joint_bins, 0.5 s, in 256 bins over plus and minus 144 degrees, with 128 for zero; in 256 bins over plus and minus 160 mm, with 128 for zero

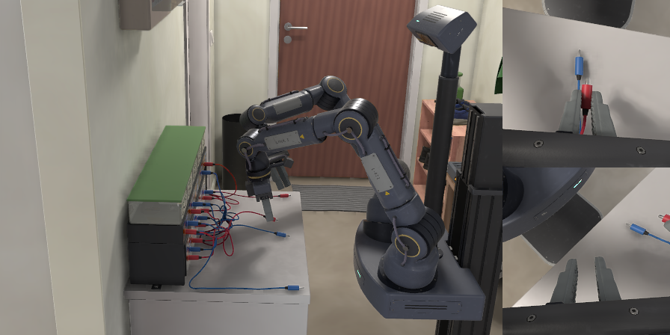R joints 28 38 56 87 -15 91 -104, 400 -116 115, -43 38 -82, 66 75 0, 20. L joints -36 40 -14 80 -3 81 -150, 443 31 77, -23 -2 -97, -7 100 0, 11. Torso joints 347. Base. Camera 471 1699 858, 1 -93 -36, -100 -2 1

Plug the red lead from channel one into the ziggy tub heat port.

128 128 128 128 128 128 128 47 128 126 121 121 141 130 162 1 128 128 128 128
